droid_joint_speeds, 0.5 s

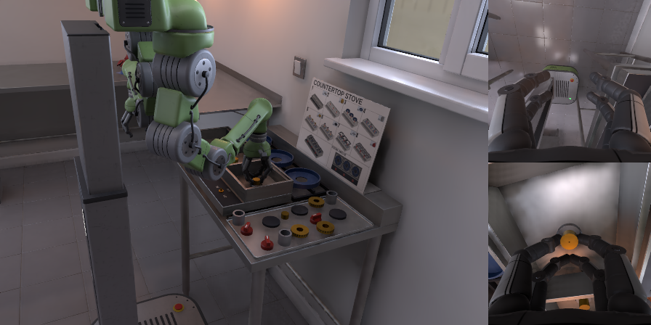R joints -33 -15 54 72 125 142 -12, 408 15 66, 1 0 -100, -98 18 -1, 19, tips 18 -17 146, 18 18 146, -18 4 145, -18 -5 145. L joints 88 -61 86 85 124 143 -141, 90 454 121, 0 0 -100, 100 6 0, 60, tips 18 38 147, 18 -38 146, -18 -38 146, -18 38 146. Torso joints 751. Base. Camera -203 -1093 728, 41 80 -43, 90 -43 5

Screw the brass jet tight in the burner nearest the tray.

[0.05, 0.13, -0.19, 0.10, -0.08, 0.10, 0.88, 0.97, 0.001, 0.000, 0.000, -0.002, 0.000, 0.000, 0.000, 0.000, 0.000, 0.000, 0.000, 0.000, 0.00, 0.00, 0.00, 0.00, 0.00, 0.00, 0.00, 0.52, 0.000, 0.000, 0.000, 0.000, 0.000, 0.000, 0.000, 0.000, 0.000, 0.000, 0.000, 0.000, 0.000, 0.000, 0.000, 0.000]
